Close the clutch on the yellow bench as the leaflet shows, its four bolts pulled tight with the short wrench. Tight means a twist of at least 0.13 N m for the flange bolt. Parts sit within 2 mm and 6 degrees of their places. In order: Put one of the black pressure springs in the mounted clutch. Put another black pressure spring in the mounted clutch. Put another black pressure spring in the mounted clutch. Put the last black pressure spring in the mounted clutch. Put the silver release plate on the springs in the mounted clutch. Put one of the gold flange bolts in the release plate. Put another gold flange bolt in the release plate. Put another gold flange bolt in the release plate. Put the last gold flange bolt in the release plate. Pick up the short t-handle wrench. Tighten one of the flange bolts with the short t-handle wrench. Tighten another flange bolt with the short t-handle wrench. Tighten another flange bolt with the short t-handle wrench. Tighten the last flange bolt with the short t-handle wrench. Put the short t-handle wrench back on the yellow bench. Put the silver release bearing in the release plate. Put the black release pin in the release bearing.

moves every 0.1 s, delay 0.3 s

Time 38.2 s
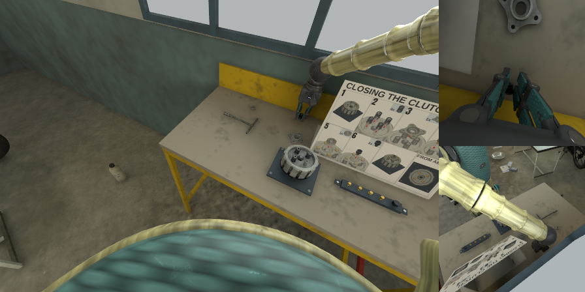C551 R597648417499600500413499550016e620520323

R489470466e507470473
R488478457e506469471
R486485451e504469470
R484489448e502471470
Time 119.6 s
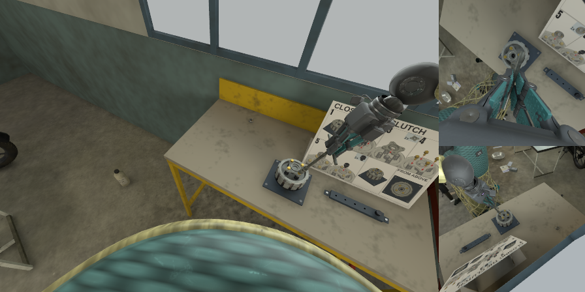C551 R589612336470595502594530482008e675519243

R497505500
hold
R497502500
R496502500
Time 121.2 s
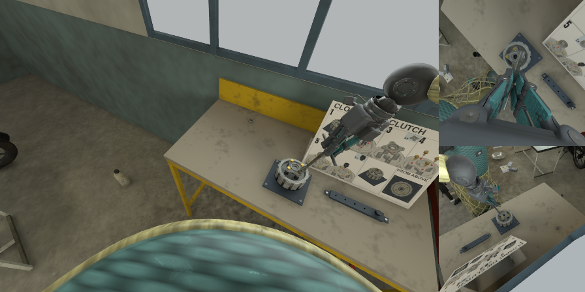C551 R587613336471596502596529497008e674519246

R499502500496514501500
R499502500496514501500
R499502500496512501500
R498502500498502500500
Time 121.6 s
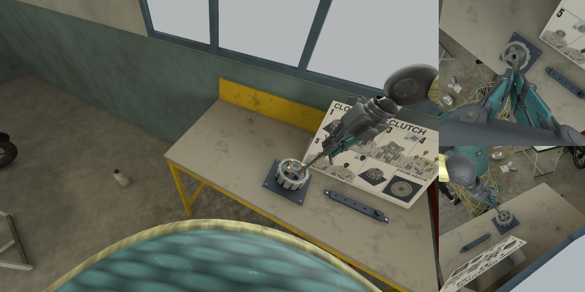C551 R587612336470595503593529477008e673517245

R497502500501492499500
R497502500503488498500
R497502500503488498500
R496503500501492497500
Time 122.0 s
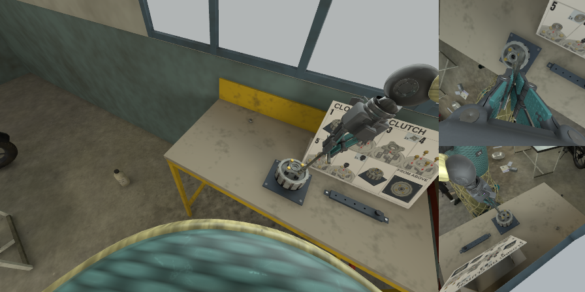C551 R587612337471596503590529468008e672515245

R494503501499497496500
R492503502499500495500
R490503502498500493500
R489503502498500492500
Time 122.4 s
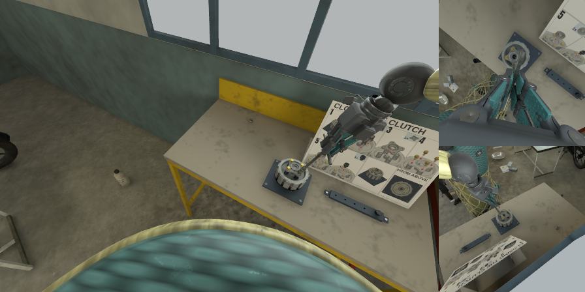C551 R585612337473596502595527482008e671514248

R488503503498500491500
R488503503498500491500
R488503503498500491500e474478526
R490504502499500493500
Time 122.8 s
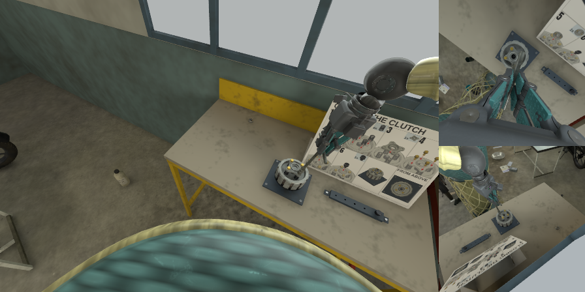C551 R581612337484599500597516482008e664505255

R493504501499500495500
hold
R499504500500501499500
hold
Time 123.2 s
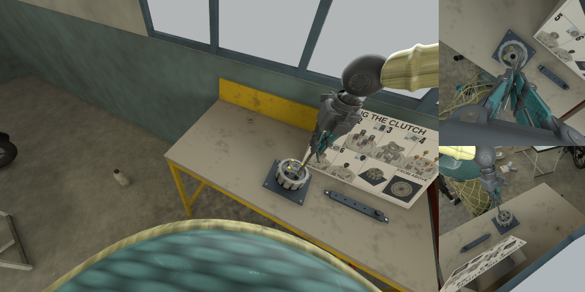C551 R577612338496600498598504482008e654495265

hold
R501504500501500498500
R502504500503504497500
R502504500503523497500
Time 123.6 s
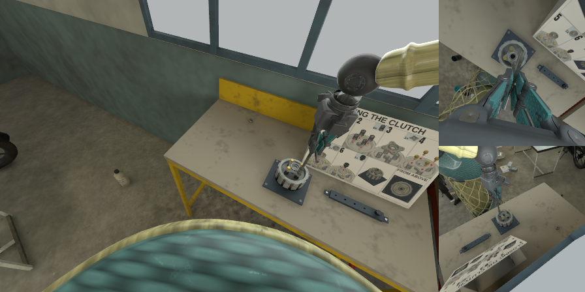C551 R576612338497600498598502481008e651493267

R501504501502544498500
R500504501501553499500
R500504501501555499500e467472503
R500504500501556499500e463471504
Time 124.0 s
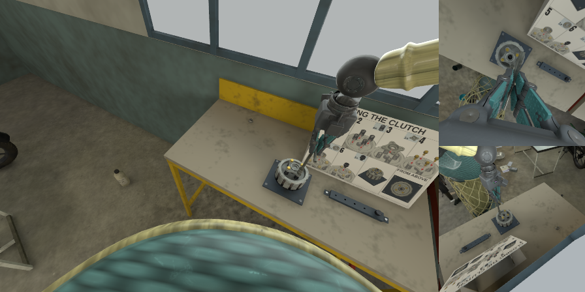C551 R576613338500600500591500459008e647490266

R501504499500557500500e457469505
R500504499500557499500e452469506
R499503500500556498500e449471507
R500503499499555499500
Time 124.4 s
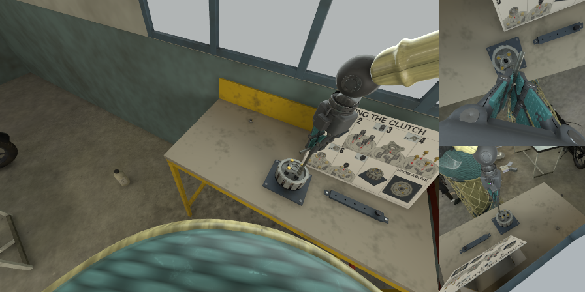C551 R576613339499600500532500405008e634478267

R501503499499556499500
R501503499499556499500
R500503499498556498500
R499503499498556498500
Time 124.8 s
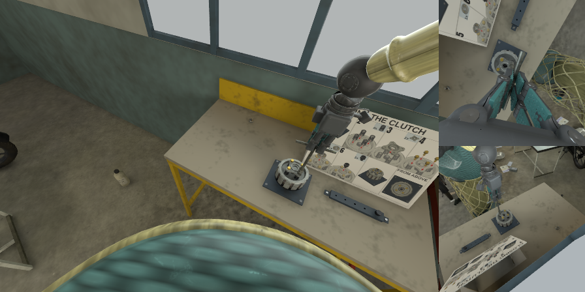C551 R577613338499600500452499413008e616466267

R500503499498556499500
R500503499498556500500
R501503499498556500500
R500503499498556500500
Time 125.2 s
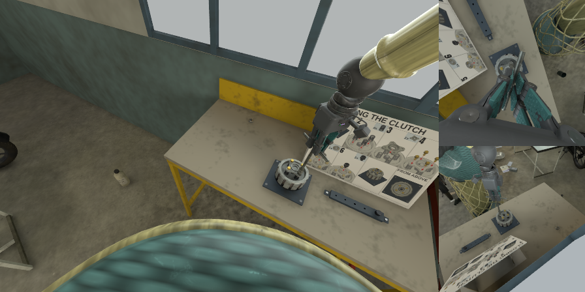C551 R577613338499600501403499477008e594458269

R499503499498556500500
R499503499498556500500
R499503499498556500500
R499503499499556500500
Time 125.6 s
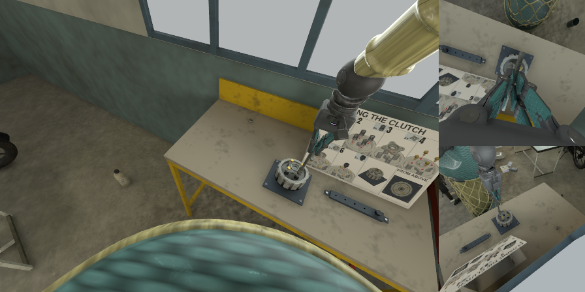C551 R577613339499600501412499548008e573455272

R499503499499556500500e457507511
R500503499499556500500
R500503499500552499510
R500503500500533499507
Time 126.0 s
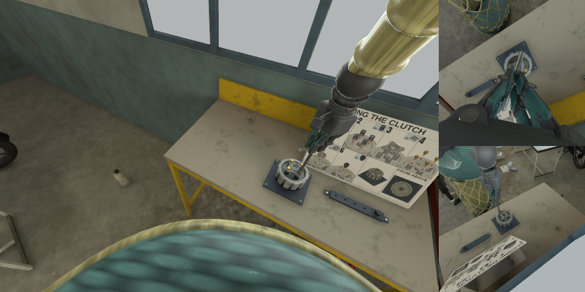C551 R577613338499600500486500599008e552456275

R500503500499513499500
hold
R501498500500499499540
R499490499500491499540
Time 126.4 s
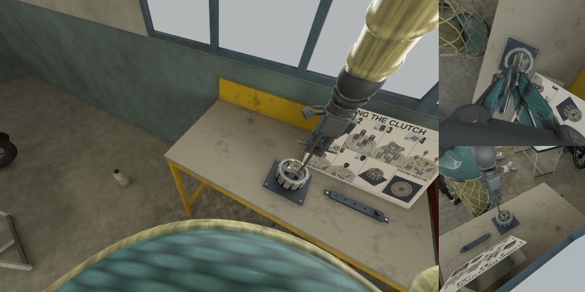C551 R577614338499600501545500589018e537459279

R499482499500482500540
R500486500500466500540
R501496500500452500540
R501501501500446501519
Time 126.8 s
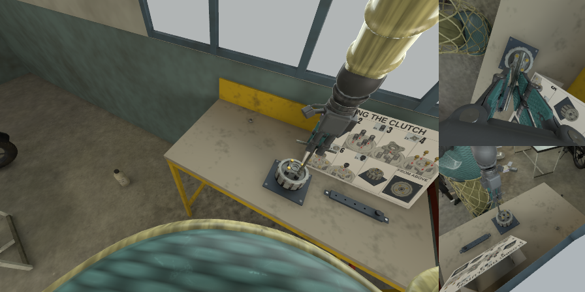C551 R577611338500600500537500593023e536459278

R500501501500445501500
R500500500501445500500
R499499499501445500500
R499499500500446500500
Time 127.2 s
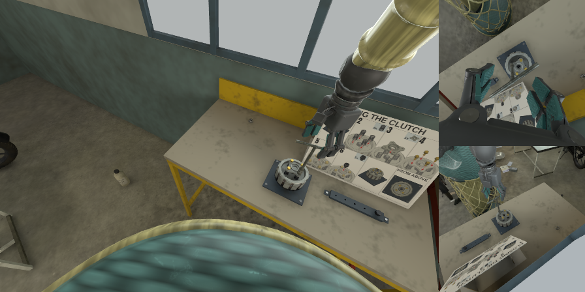C551 R577609338499600500467500595076e550454272

R500500500500446500500
R501500500500446500500e552506493
R500500500500445500500
R500500500500445500500
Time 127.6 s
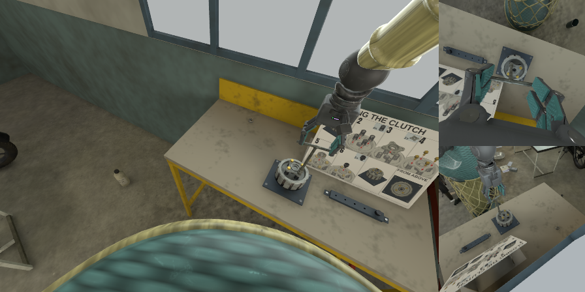C551 R577608338500600500408500539076e571453268

R500500500500445500500
R500500501500446500500
R500500500500446500500
R500500500500446500500
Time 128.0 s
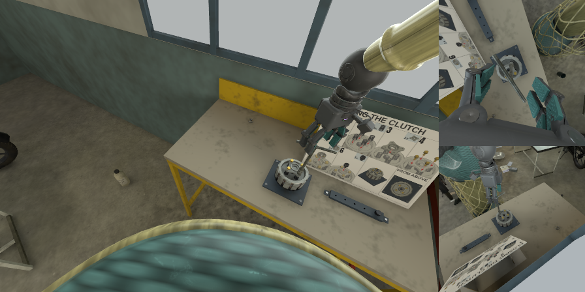C551 R577609338500600500409500458076e593457266

R500500500500446500500e552527497
R500501500500446500500
R500501500500446500500
R499500500500446500500
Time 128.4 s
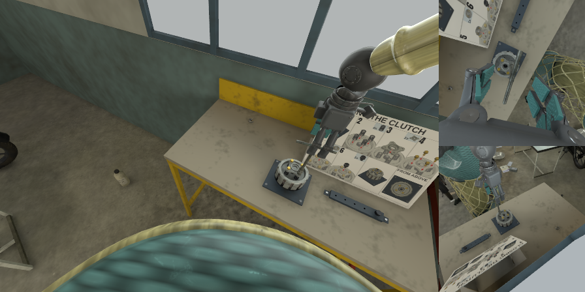C551 R577609338500600500471500404076e615465264

R499500500500446500500e539532500
R500500500500445500500
R500500500500445500500e532531500
R499500500500445499500
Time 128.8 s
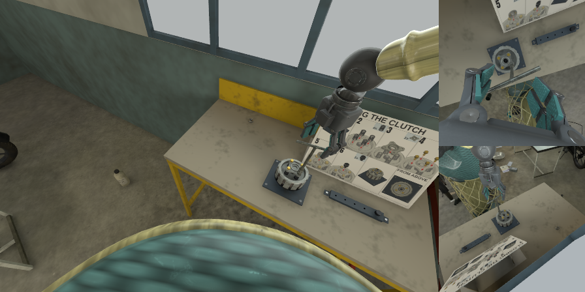C551 R577609338500600500541500409076e635477263

R499500500500446499500e525529502
R499500500499446500500
R500500500499449500500
R500500501500468500500
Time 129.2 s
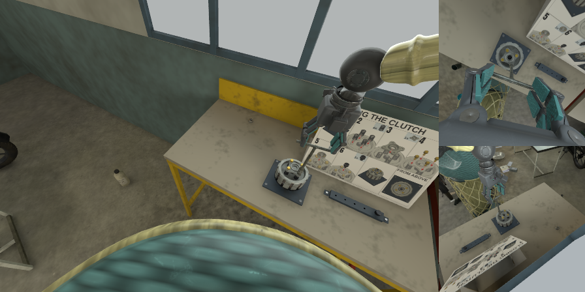C551 R577609338501600501598499480076e649490264

R499500500
hold
R499500500500500500500
R500500500
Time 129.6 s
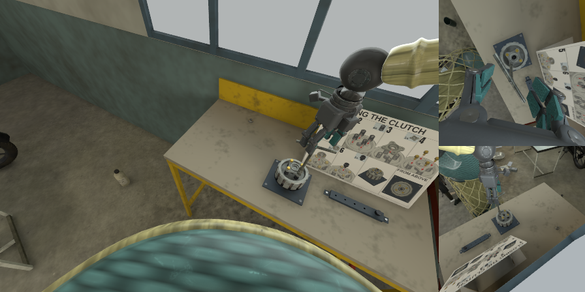C551 R577609338500600500592500538076e656500264

hold
R499501500500499500500
R499506499500492500500
R499512499500490500460e505510506
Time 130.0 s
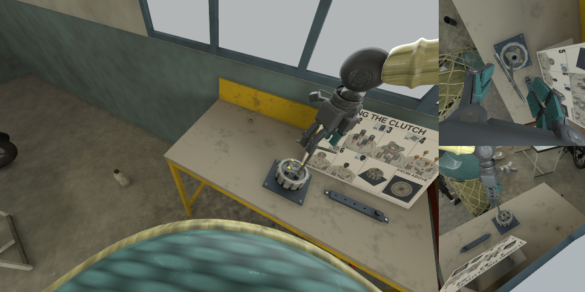C551 R577609338500600500592500538076e657500264

R500510500500512500460e498500505
R500503500500538500460e489486501
R499499500500551500460
R498499499500553500490
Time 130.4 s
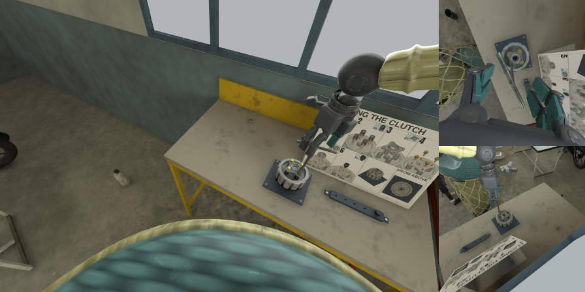C551 R577612338500600500590500544071e658502266

R499499500501554500490
R500500500500554500477e476474500
R499499500500553500500
R499499500500553500500
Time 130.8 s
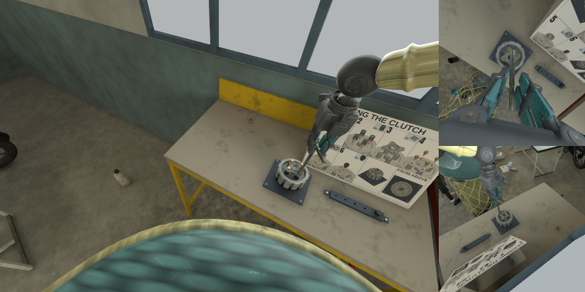C551 R577612338500600500596500471027e652494266

R499499500500553500500
R499499499500554499500e463471501
R499499499500553499500
R499499499500553499500
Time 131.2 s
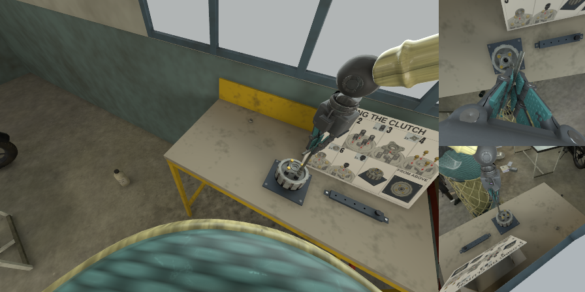C551 R577612338500600500545500410008e639482266

R499499499500554499500
R499499500499553498500
R499499500499553498500
R500499500499553499500
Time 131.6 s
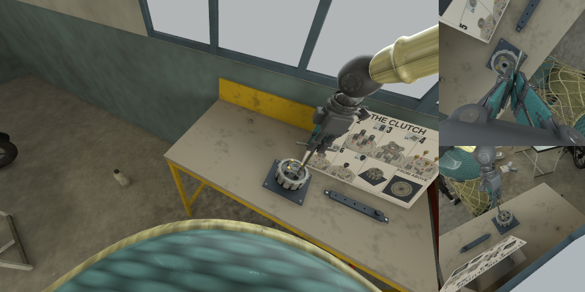C551 R577612338499600500466500406008e623470266

R500499499499553499500e452484506
R500499499498553499500
R499499499498553499500
R499499499498553500500
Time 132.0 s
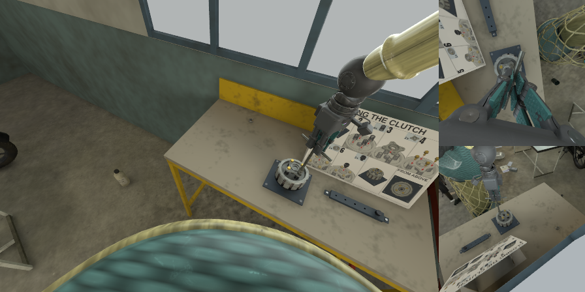C551 R577612338499600501408499460008e602460267

R499499498498554500500
R499499498498553500500
R499499499499553500500
R499499499499553500500
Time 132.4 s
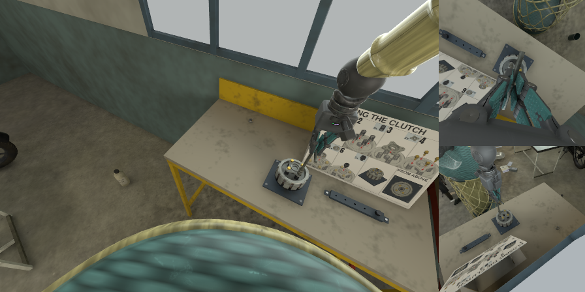C551 R577612338499600501408499539008e581455270

R499499499499553500500e458502507
R499499499499553500500
R499499499499553499500
R499499500499550499510
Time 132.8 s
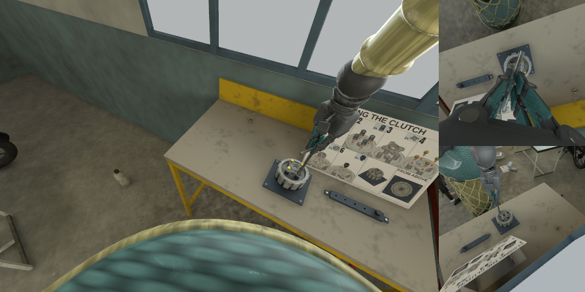C551 R577612338499600500465499594008e561455273

R499499500500530499507
R500500500500510498500
hold
R501498499500498500540
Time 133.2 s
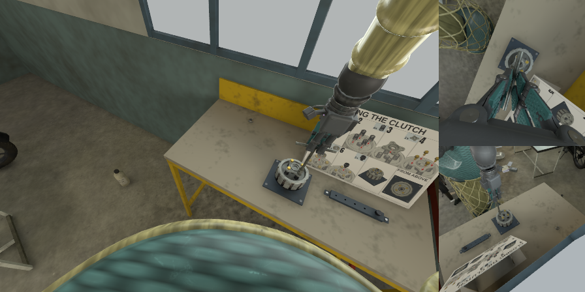C551 R577612338499600500538500593018e543457277

R499490500500491500540
R499483500500482500540
R500487499500466500540
R501495499500452500519
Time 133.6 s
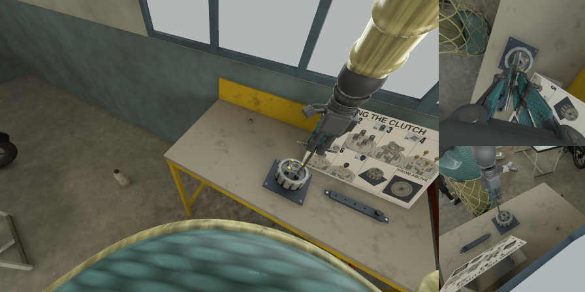C551 R577611338499600500539500592023e540458276

R501500501500446500500
R501500501500445500500e552495490
R499500500500445500500
R499499499500446501500
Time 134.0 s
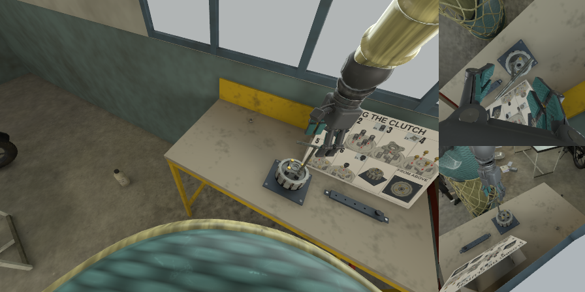C551 R577607338500600500493500600076e550454271

R500500500500446501500
R501500501500445500500
R500500500500446500500
R499500500500446500500
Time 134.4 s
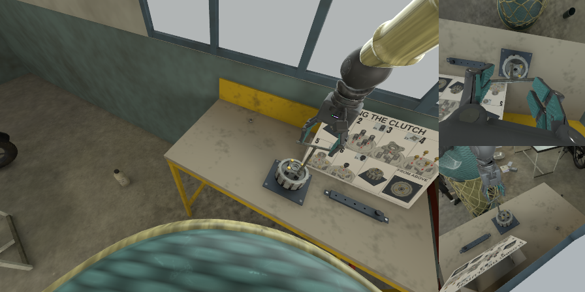C551 R577607338499600500415500553076e572453267

R500500500500445500500e554514494
R500500500500445500500
R500500501500446501500
R500500500500446500500
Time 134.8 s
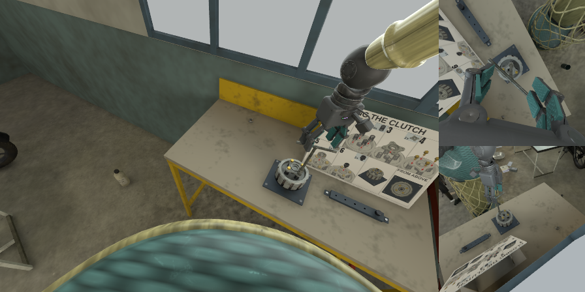C551 R577607338500600499404500473076e593456265

R500500500500446500500
R499500500500445500500e550529497
R500500500500446500500
R500500500500446500500
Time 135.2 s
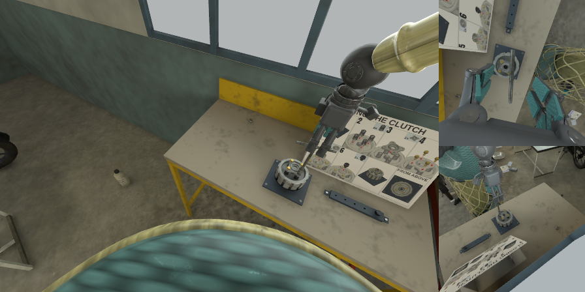C551 R577607338500600499446500416076e616465263

R499500500500446500500
R499500500500445500500e537532501
R499500500500445500500
R500500501500446500500e529531501
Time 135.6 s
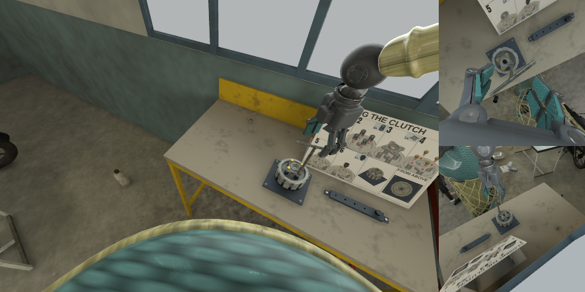C551 R577607338501600500536500407076e635477262

R500500500500446500500
R499500500500445500500
R499500500500446500500e520525502
R499500500499450500500
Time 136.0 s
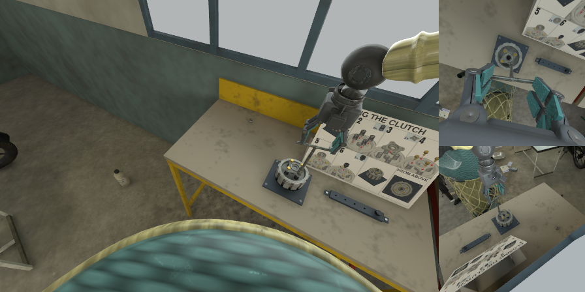C551 R577607338500600501593500464076e650490263

R500500500499468500500
R500500500500488500500
hold
hold
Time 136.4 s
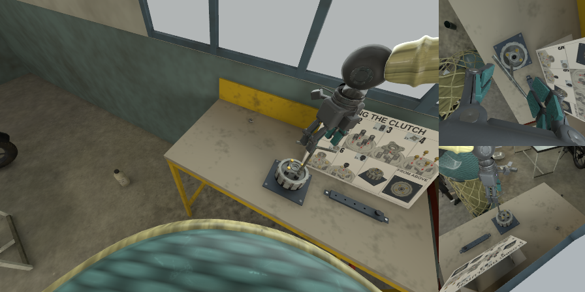C551 R577607338500600500592500538076e658501263

R498510500500492500500
R498519500500489500460e503510511
R499515500500512500460e498501507
R499504500500539500460e489487502
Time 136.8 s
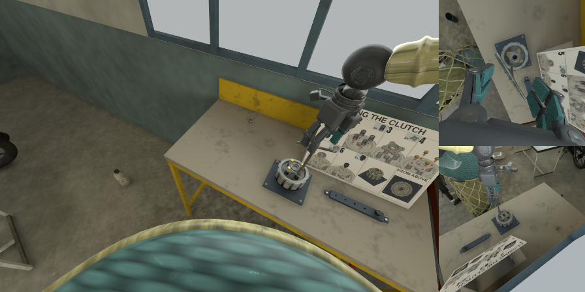C551 R577607338500600500590500544076e659502264

R498499499500551500460e484479499
R498498500501554500466
R499499501501555500500e480475500
R500499501500554500500
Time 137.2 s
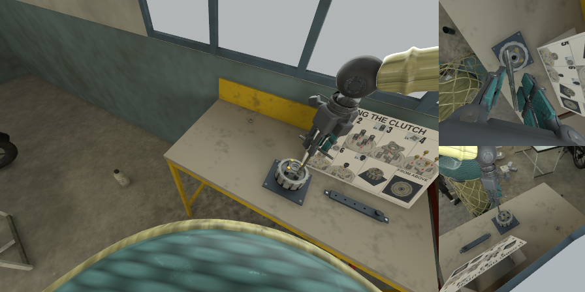C551 R576613338500600500597500525033e657502266

R500499500500554500500
R499499499500554500500e473473499
R499499499500553499500
R499499499500554500500
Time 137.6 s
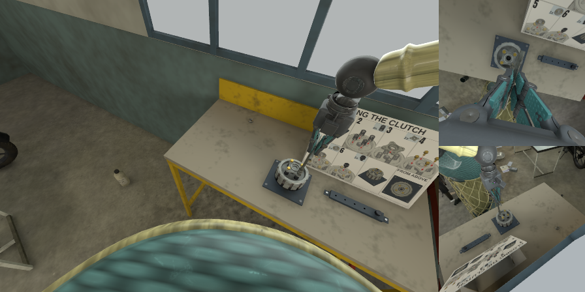C551 R576613338500600500579500438008e649492266

R499499500500554500500e464472501
R499499499500554499500
R499499499499553499500
R499499499499554499500
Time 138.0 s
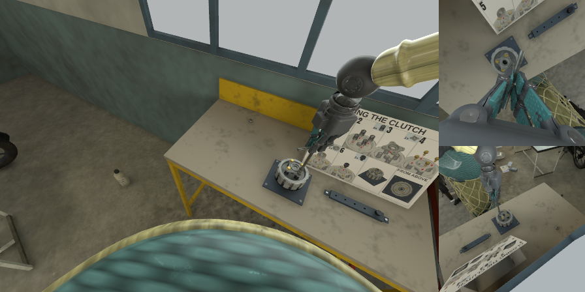C551 R576613338499600500509500400008e636479266

R499499500499554499500e451475505
R499499500499554499500
R500499499499553499500
R500499499498554499500
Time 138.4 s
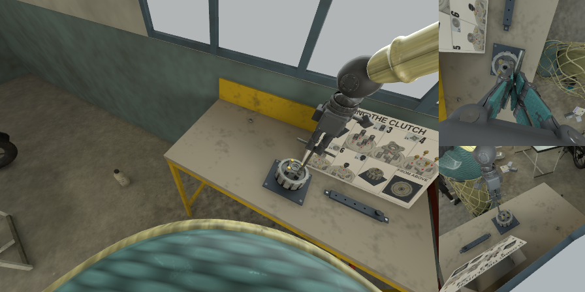C551 R576613338499600500442499419008e618467267

R499499499498554499500e451487508
R499499499498554499500
R499499498498554500500
R499499498498553500500
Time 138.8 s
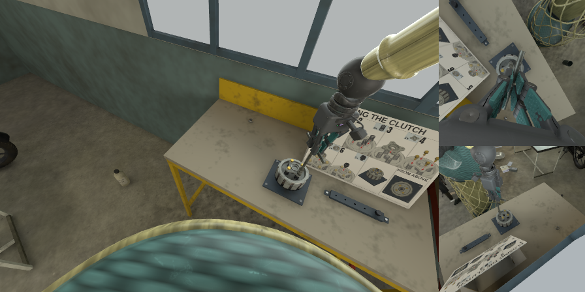C551 R576613338499600501401499488008e596459268

R499499498498553500500
R499499499499554501500
R499499500499554500500
R499499499499553500500e458502508
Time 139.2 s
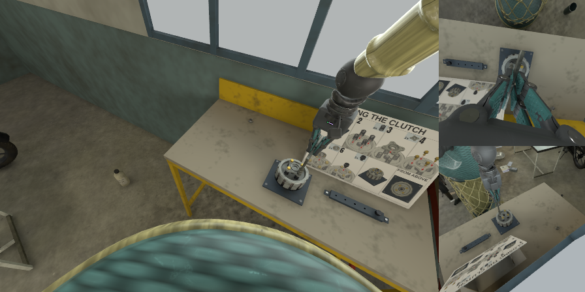C551 R577613338500600501430500571008e575455271

R499499499500553499500
R499499499500550499510
R499499500499531499507
R500500500499510499500
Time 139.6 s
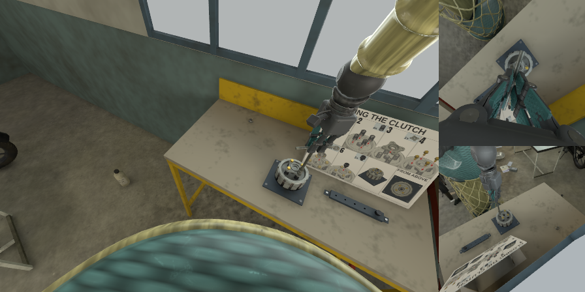C551 R576613338499600500504500600008e557455274

hold
R501499499500498499540
R499490500500491499540
R498482500500482500540
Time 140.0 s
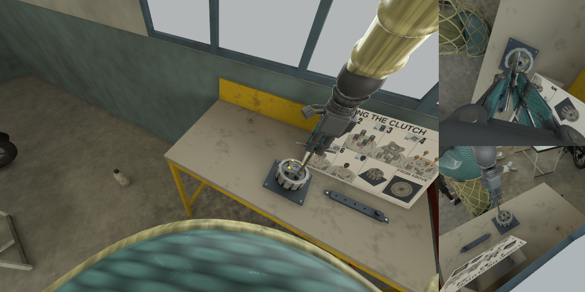C551 R577613338499600500541500591015e545457276

R500486500500466500540
R502496499500452500522
R502501500500446501500e553495489
R500500501500445501500
